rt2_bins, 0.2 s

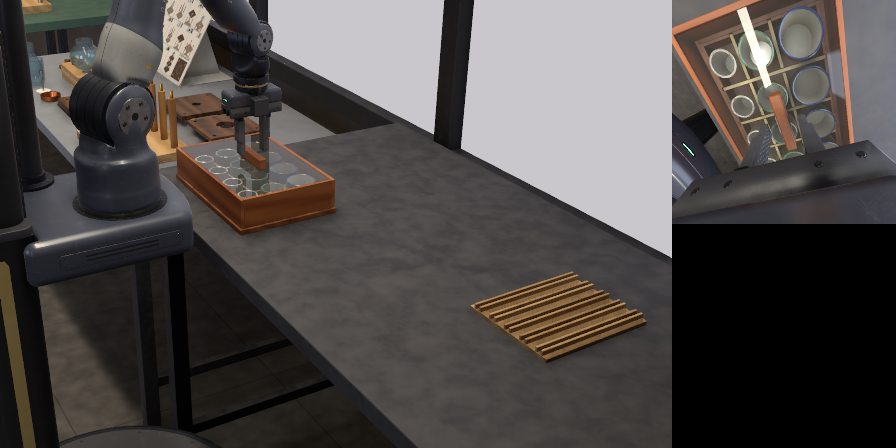R 374 107 110, 0 0 -100, 100 1 0, 40. Base. Camera -392 -1458 790, 47 76 -44, 86 -52 3

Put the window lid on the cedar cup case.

0 128 128 152 128 128 128 163 128 128 128
